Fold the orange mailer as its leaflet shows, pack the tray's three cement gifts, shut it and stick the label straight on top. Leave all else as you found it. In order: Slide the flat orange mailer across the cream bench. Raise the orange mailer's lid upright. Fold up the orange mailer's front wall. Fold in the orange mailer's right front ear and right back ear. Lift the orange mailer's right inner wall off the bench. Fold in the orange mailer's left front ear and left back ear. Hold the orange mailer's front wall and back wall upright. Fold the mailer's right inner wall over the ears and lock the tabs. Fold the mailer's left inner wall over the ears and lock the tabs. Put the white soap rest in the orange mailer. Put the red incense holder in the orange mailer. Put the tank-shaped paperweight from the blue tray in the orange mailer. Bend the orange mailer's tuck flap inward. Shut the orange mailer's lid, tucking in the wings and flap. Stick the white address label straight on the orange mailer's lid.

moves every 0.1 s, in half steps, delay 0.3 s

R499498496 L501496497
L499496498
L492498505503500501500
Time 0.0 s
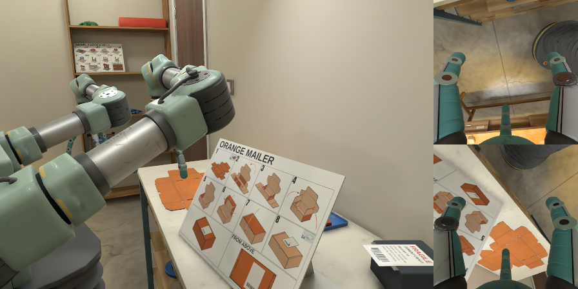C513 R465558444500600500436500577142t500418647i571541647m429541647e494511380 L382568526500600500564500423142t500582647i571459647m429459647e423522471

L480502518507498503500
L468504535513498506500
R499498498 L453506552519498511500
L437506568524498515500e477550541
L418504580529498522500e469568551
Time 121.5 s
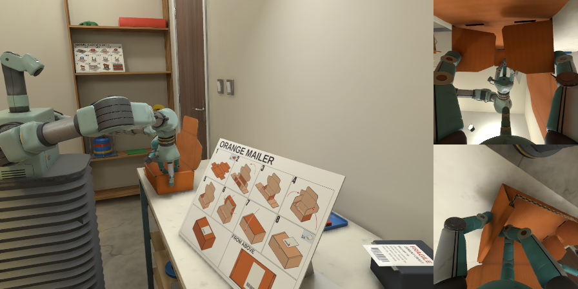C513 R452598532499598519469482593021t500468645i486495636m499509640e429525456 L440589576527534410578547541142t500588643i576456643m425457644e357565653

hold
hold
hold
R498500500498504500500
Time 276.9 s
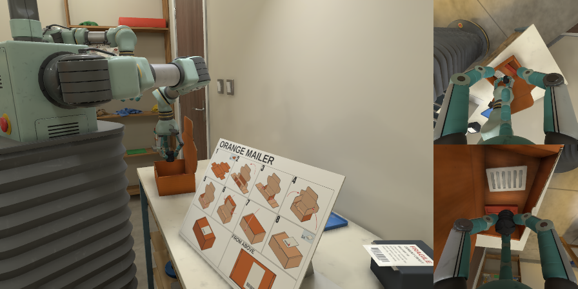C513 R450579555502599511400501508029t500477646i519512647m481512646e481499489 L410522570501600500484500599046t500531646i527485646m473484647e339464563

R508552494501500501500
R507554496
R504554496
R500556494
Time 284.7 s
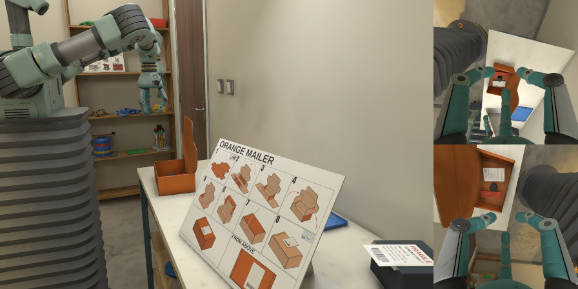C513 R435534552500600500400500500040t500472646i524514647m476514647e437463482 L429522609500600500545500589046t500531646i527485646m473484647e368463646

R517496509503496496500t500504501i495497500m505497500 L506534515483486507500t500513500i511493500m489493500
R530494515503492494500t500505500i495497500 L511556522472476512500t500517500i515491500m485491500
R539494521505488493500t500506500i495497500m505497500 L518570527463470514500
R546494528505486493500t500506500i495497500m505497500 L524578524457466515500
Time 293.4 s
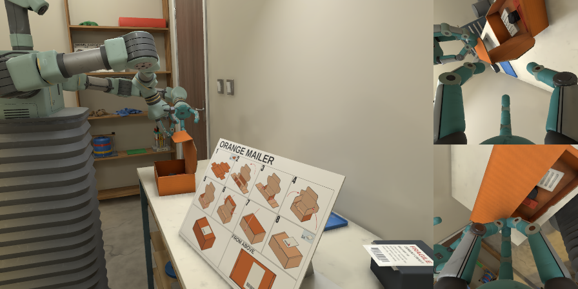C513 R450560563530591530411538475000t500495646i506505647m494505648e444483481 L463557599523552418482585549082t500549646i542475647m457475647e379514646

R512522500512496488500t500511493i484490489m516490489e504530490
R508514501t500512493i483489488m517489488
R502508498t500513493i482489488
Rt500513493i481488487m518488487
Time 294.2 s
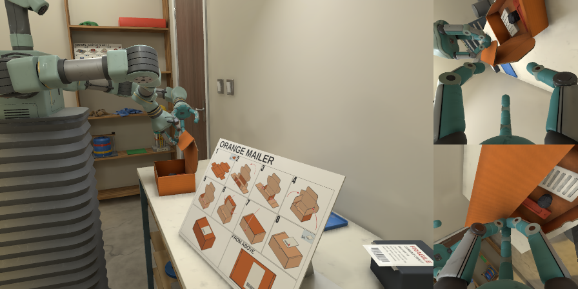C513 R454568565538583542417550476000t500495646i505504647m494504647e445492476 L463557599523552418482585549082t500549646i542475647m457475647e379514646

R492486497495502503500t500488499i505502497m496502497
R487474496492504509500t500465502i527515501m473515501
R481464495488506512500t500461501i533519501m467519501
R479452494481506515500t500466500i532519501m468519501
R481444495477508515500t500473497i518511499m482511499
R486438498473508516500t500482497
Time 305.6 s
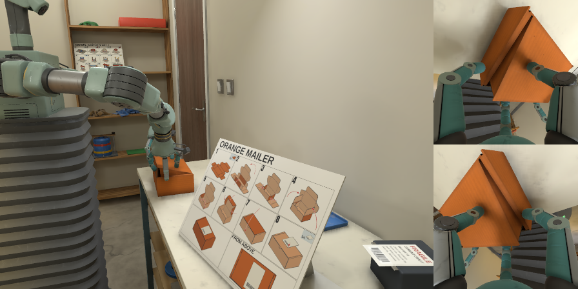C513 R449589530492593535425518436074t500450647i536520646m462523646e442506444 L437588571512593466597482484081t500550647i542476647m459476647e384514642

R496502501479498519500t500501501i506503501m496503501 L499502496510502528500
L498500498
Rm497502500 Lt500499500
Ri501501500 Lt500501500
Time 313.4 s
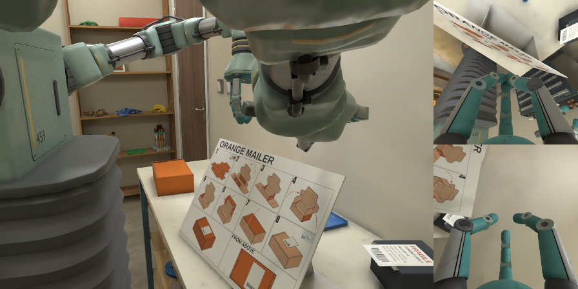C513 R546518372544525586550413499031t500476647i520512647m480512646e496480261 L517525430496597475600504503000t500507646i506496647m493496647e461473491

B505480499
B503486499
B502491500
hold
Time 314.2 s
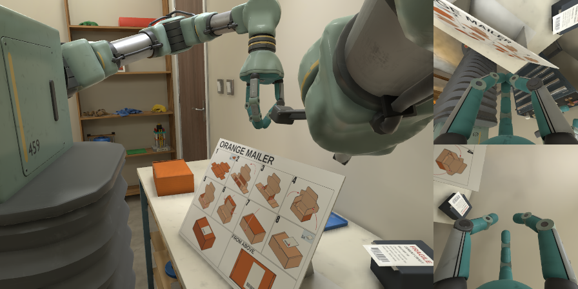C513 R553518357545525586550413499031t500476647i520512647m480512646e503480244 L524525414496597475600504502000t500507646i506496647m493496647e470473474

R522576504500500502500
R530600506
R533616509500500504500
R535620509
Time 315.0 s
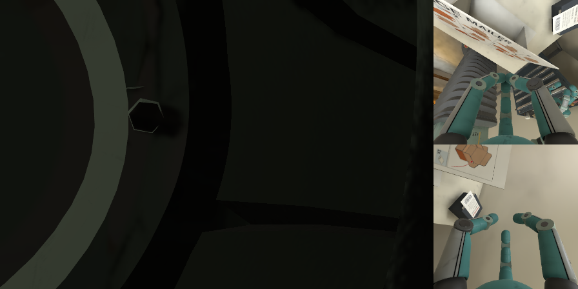C513 R560541359544526586552414500031t500476647i520512647m480512646e507500246 L524526415496597475600504502000t500507646i506496647m493496647e470473473

R522598532500500504500
R519596538500500504500
R517590541500500504500
R513586541
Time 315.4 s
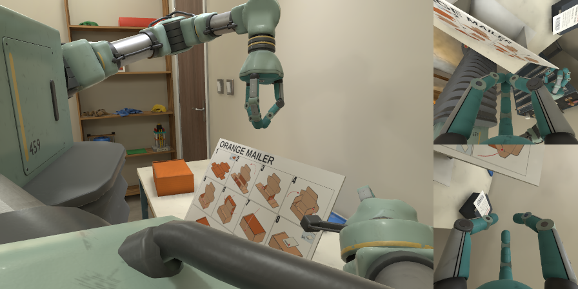C513 R565559362544526586553415499031t500476647i520512647m480512646e508519251 L523525415496597475600504502000t500507646i506496647m493496647e470473474

R511572535500500502500
R508556529
R505532516
R499514508500502502500
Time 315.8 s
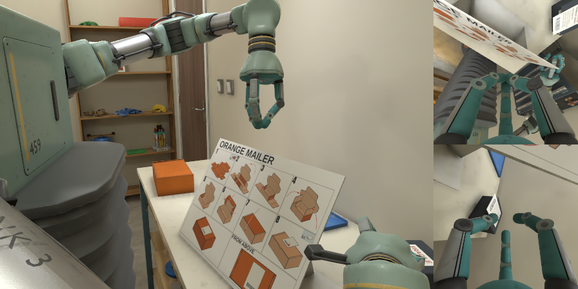C513 R568575369543527586555416499031t500476647i520512647m480512646e508534260 L524525415496597475600504502000t500507646i506496647m493496647e470473474

R498502502
hold
R498496500500500500500
hold
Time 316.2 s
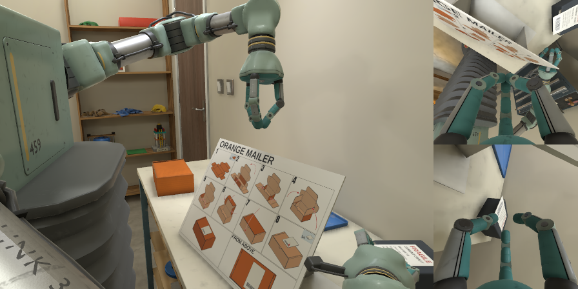C513 R569581372543528586556417499031t500476647i520512647m480512646e506542265 L524525415496597475600504502000t500507646i506496647m493496647e470473474

hold
R502504496501500490500 Lt500497498
R508512495500498480500
R517526489500498468500
R523532488499498460500
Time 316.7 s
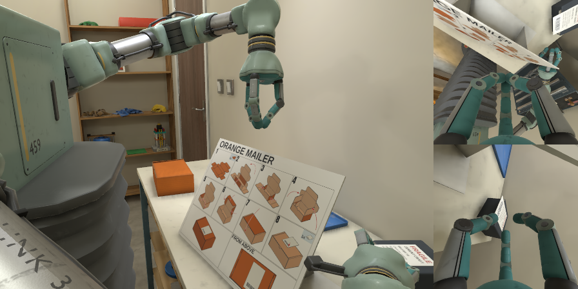C513 R569581372543528586556417499031t500476647i520512647m480512646e507542266 L524525415496597475600504502000t500507646i506496647m493496647e470473474

R525536492499500458500
R526532500499500462500
R527524516500500470500
R526516530500500476500
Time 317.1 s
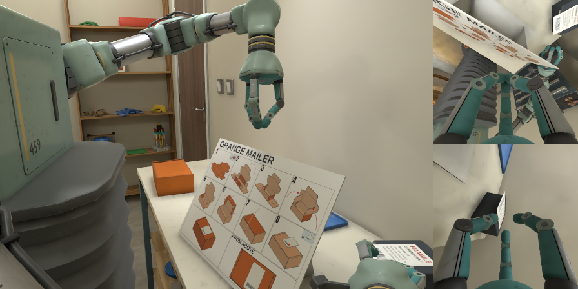C513 R573585371546520586540408500031t500476647i520512647m480512646e500553268 L523525415496597475600504502000t500507646i506496647m493496647e470473474

R521508542499502482500
R516506547499502486500
R510502549
R506500549500500494500
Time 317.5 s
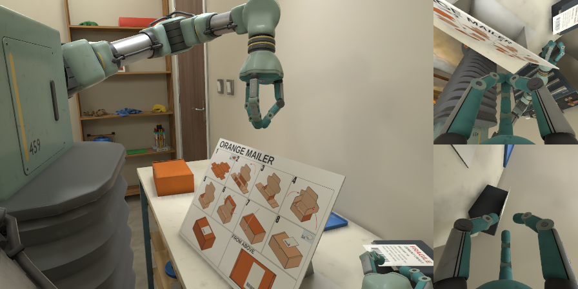C513 R578590374549512586523403500031t500476647i520512647m480512646e494565280 L524525415496597475600504502000t500507646i506496647m493496647e470473474

R502498546
R503498544
R501500540
R499502536
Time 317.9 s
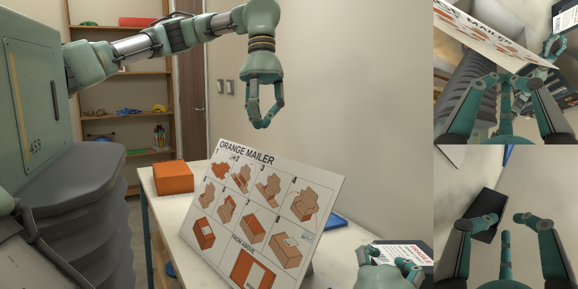C513 R580591382550509586518402500031t500476647i520512647m480512646e494567290 L524525415496597475600504502000t500507646i506496647m493496647e470473474

R498502526
R496500520
R497498510500500498500
hold
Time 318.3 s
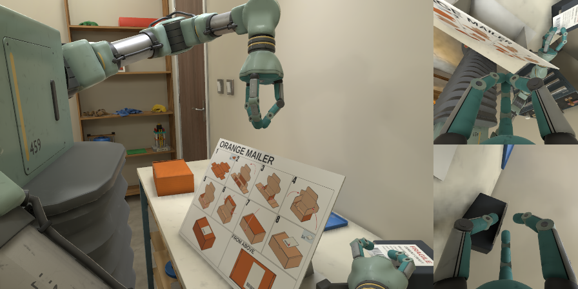C513 R580591389550509586518402500031t500476647i520512647m480512646e495567298 L524525415496597475600504502000t500507646i506496647m493496647e470473474

hold
hold
hold
hold
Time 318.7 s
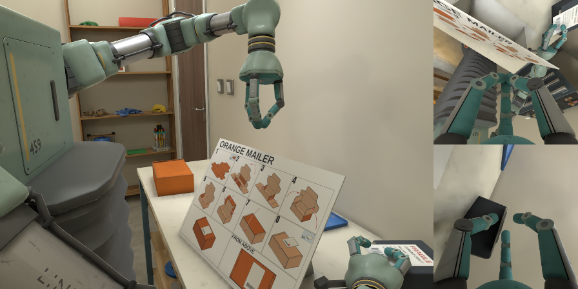C513 R580592391550508586517401500031t500476647i520512647m480512646e495567301 L523525415496597475600504502000t500507646i506496647m493496647e470473474

hold
R498496496
hold
R500494494
R498494496
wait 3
Rt500505500i495497500m504498500
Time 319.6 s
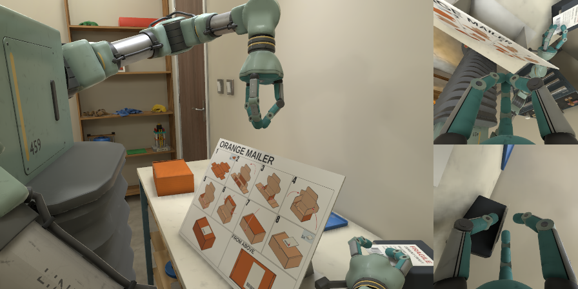C513 R581592391550508586517401500031t500476647i520512647m480512646e495567301 L523525415496597475600504502000t500507646i506496647m493496647e470473474

R498496498
Rt500505500i495497500m504498500
Rt500505500i495497500m504498500
Rt500505500i495497500m504498500
Rt500505500i495497500m504497500
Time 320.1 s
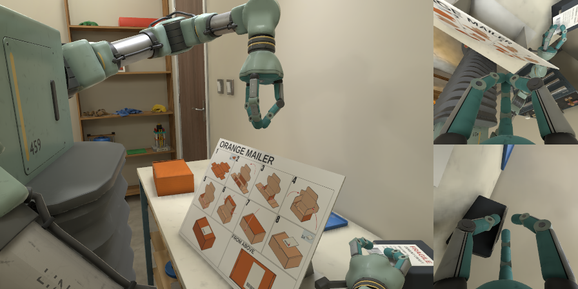C513 R581592391550508586517401500023t500480647i517509647m483510646e495567301 L523525415496597475600504502000t500507646i506496647m493496647e470473474

Rt500505500i495497500m504497500
Rt500505500i495497500m504497500
Rt500505500i495497500m504498500
Rt500505500i494497499m504498500
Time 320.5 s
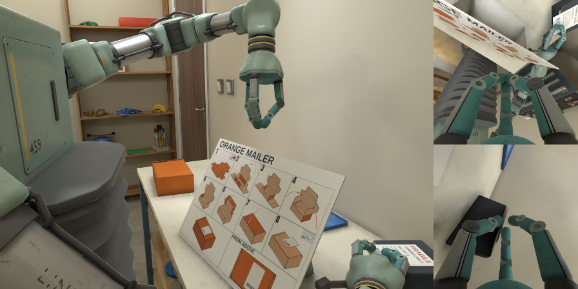C513 R581592391550508586517401500012t500486647i511506647m487508647e495567301 L523525415496597475600504502000t500507646i506496647m493496647e470473474

Rt500505500i498499499m505497500
Rm505497500
Rt500501499m505496499
Rt500506496i491493495m506495495
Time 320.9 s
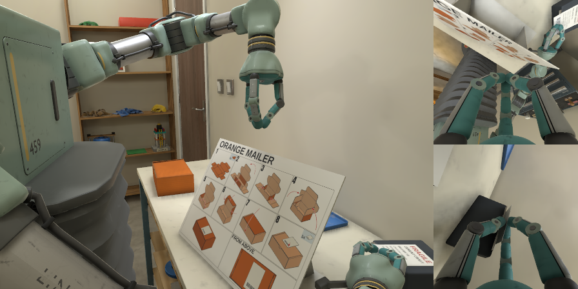C513 R581592391550508586517401500003t500491647i507505648m491506647e495567301 L523525415496597475600504502000t500507646i506496647m493496647e470473474

Rt500512493i485490491m511492491
Rt500516491i481488487m515490488
R494496498t500515492i484489489m516490489
R490496497
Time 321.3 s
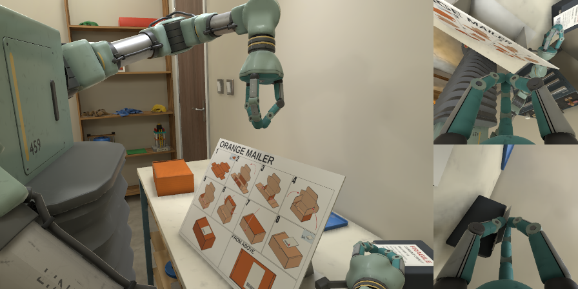C513 R581592391550508586517401500000t500491647i506505647m493505647e495567301 L524525415496597475600504502000t500507646i506496647m493496647e470473473

R482496497500500502500
R474494498i484489488
R470494498500500504500
R474492498
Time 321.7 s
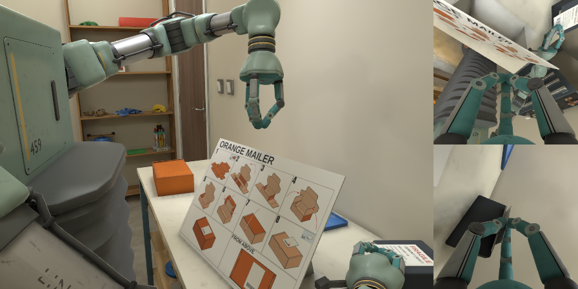C513 R581592391550508586517401500000t500493647i505504646m494505646e495567301 L524526415496597475600504502000t500507646i506496647m493496647e470473474

R482494497
hold
hold
hold
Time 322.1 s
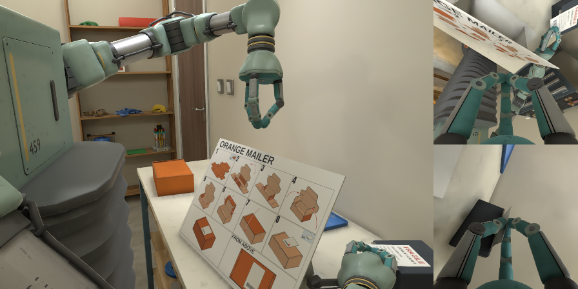C513 R576591391550510586519402500000t500493647i505504646m494505646e494568297 L523525415496597475600504502000t500507646i506496647m493496647e470473474

hold
R497496492500496500500
R499494484500494500500
R502494470500488500500
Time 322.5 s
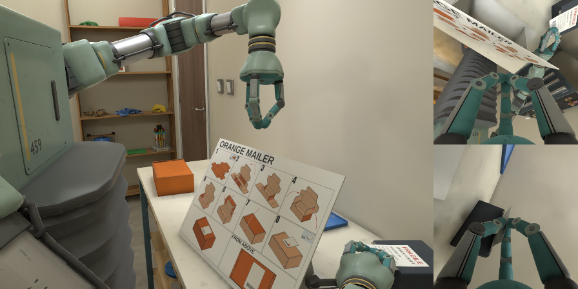C513 R576591391550510586519402500000t500493647i505504646m494505646e494568296 L524526415496597475600504502000t500507646i506496647m493496647e470473474

R505494458500486500500
R506494450500486500500
R503492460502486500500
R502492468500490500500
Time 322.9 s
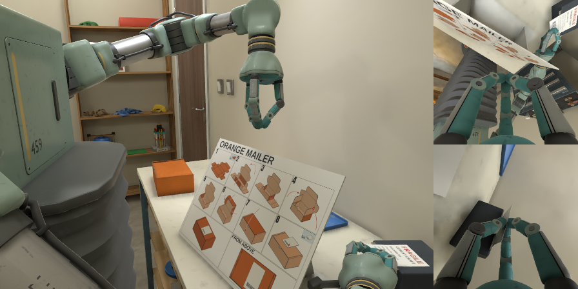C513 R576591389546510588519402501000t500493647i505504646m494504646e495567295 L524526416496597474600504502000t500507646i506496647m493496647e470473474

R500494476
R499494486500496500500
hold
R497494488
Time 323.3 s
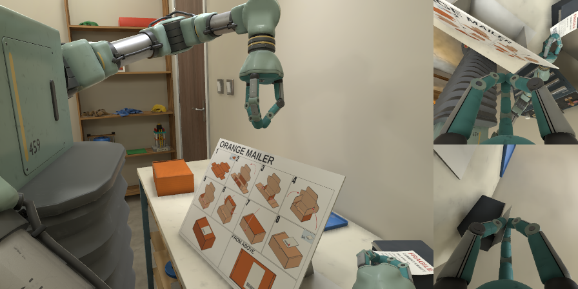C513 R577590383540510591519402502000t500493647i505504646m494504646e497564291 L524525415496597475600504502000t500507646i506496647m493496647e470473474

hold
hold
hold
hold
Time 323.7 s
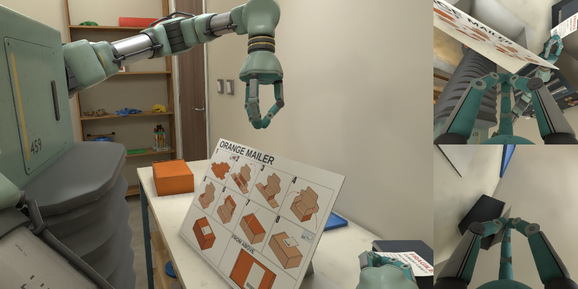C513 R577590381539510592519402502000t500493647i505504646m494504646e497564290 L523525415496597475600504502000t500507646i506496647m493496647e470473474

R498496502
R498496504
R498496506
hold
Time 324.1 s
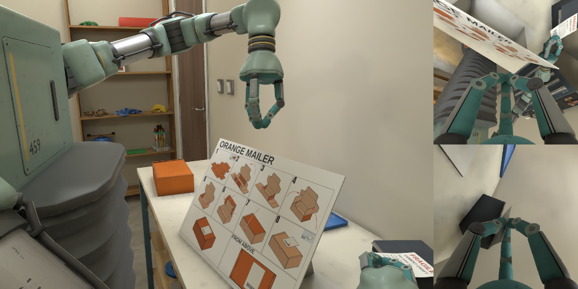C513 R577590381539510592519402502000t500493647i505504646m494504646e497564289 L524525415496597475600504502000t500507646i506496647m493496647e470473473

hold
hold
R499494492500498500500
R498492478500496502500
R495486458500494502500
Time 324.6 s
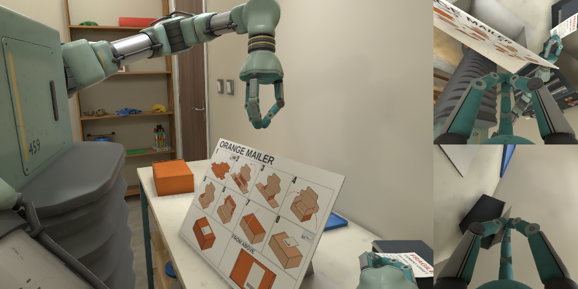C513 R577590381539510592519402502000t500493647i504504646m494504646e497564290 L523525415496597475600504502000t500507646i506496647m493496647e470473473

R491480435500492504500
R482468422500494506500
R474458416499496508500
R468444419499498508500e484476400
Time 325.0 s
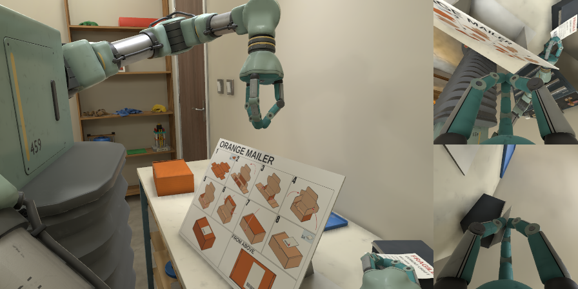C513 R577590379537510592520402503000t500493647i505504646m494504646e498563287 L524526415496597475600504502000t500507646i506496647m493496647e470473474

R464432425499502508500
R460416441499504508500
R457402455499506508500
R456386467499508508500
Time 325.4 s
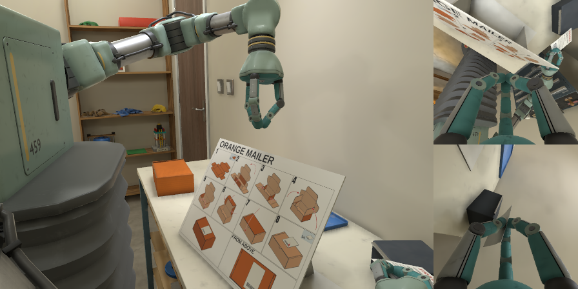C513 R574584365534512593524403504000t500493647i505504646m494504646e496559272 L523525415496597475600504502000t500507646i506496647m493496647e470473474

R456376473499510508500
R455372481499510510500
R455374487501510508500
R456376493501508508500
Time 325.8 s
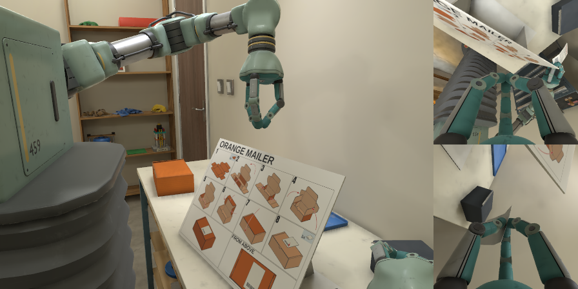C513 R568569356537515592528404504000t500493647i505504646m494504646e495550254 L524525415496597475600504502000t500507646i506496647m493496647e470473474

R458378499502508506500
R460376505500506506500
R459374511500506504500
R459372515498506504500
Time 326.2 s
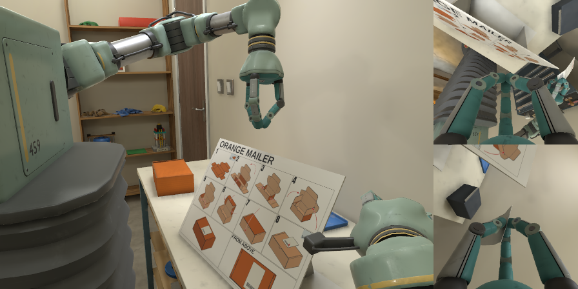C513 R561548354541516590533406502000t500493647i505504646m494504646e499525242 L524525415496597475600504502000t500507646i506496647m493496647e470473473

R458370519498508504500
R463380517
R469400514500506502500
R479432510 Lt500496498
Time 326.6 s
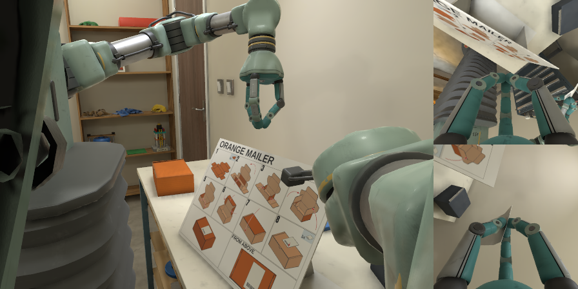C513 R554528355544517588536407500000t500493647i505504646m494504646e502498240 L524525415496597475600504502000t500507646i506496647m493496647e470473473

hold
R496484502
hold
hold
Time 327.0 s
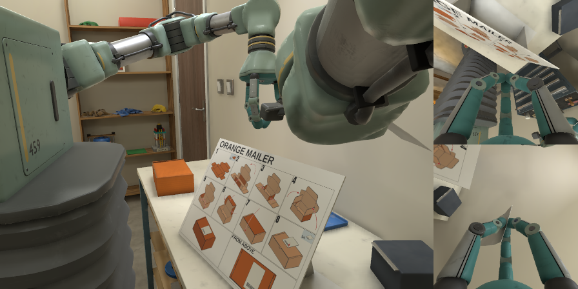C513 R549511357547518586537407500000t500493647i505504646m494504646e501480242 L523525415496597475600504502000t500507646i506496647m493496647e470473473

hold
hold
hold
R496498500
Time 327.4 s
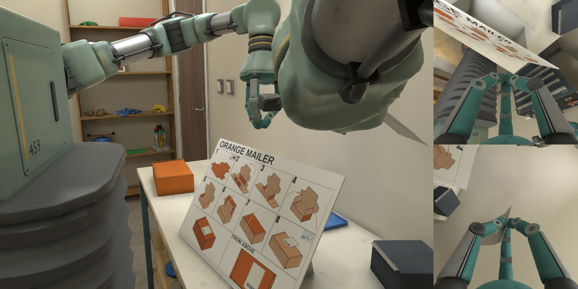C513 R549509358547519586537407499000t500493647i505504646m494504646e501478242 L524525415496597475600504502000t500507646i506496647m493496647e470473473

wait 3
R496496500
B499504500
B497510501
B495518502
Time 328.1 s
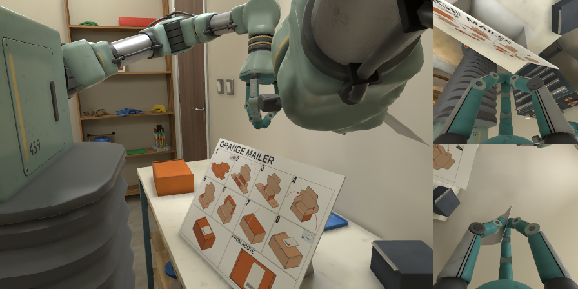C513 R549509358547518586537407499000t500493647i505504646m494504646e501479242 L524525415496597475600504502000t500507646i506496647m493496647e470473473

B494525502
B492531502
B491537503
B489543504
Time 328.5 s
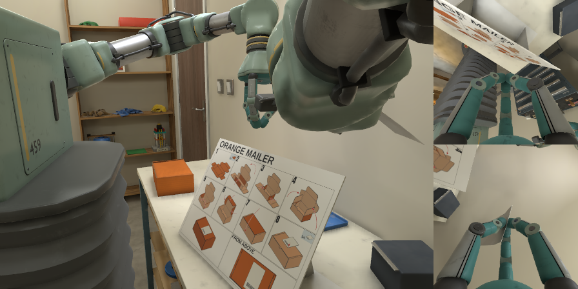C513 R548509360547518586537407499000t500493647i505504646m494504646e499478246 L522525417496597475600505502000t500507646i506496647m493496647e468473477

B488548504
B486552505
B485556505
B484560505
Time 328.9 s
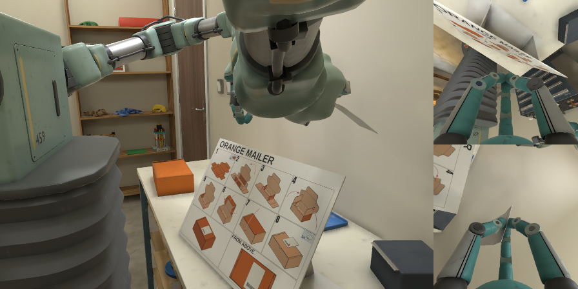C513 R540509377546518587537407500000t500493647i505504646m494504646e494478261 L514525434497597475600504503000t500507646i506496647m493496647e460473492

B483564505
B483566506
B482568506
B482569506
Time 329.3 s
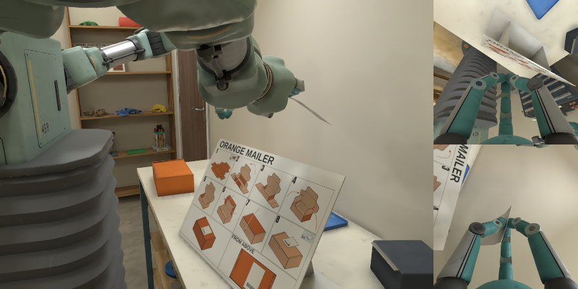C513 R530509401545518587537407500000t500493647i505504646m494504646e484478285 L503525457497597475600504505000t500507646i506496647m493496647e448473515

B482570506
B482569506
B482568506
B483567506
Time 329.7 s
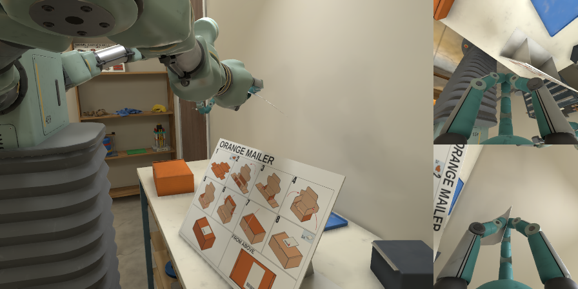C513 R516509430543518588537407501000t500493647i505504646m494504646e473478313 L488525487497597475600504506000t500507646i506496647m493496647e432473543

B483565506
B484561505
B485558505
B486554505
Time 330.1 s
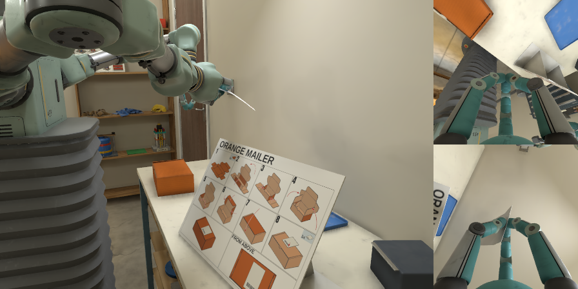C513 R501509460542518589537407502000t500493647i505504646m494504646e460478342 L472525516498597474600504508000t500507646i506496647m493496647e416473571

B487549504
B489544503
B490539503
B491533503
